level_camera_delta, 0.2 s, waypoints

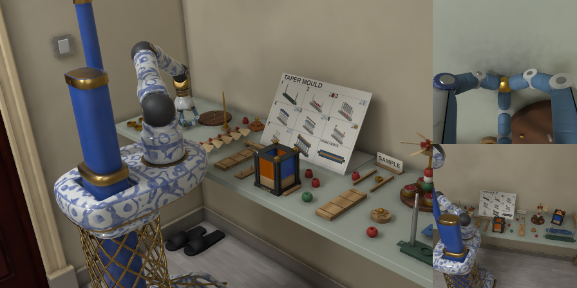R -208 880 2126, 0 100 1, 57 -1 82, 13, tips 0 -15 132, 13 7 132, -12 6 132. Base. Camera 891, -3 42 91, 100 8 0

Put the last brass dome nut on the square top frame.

R503423495500500499488t500507496i490495494m509495494 B500500500
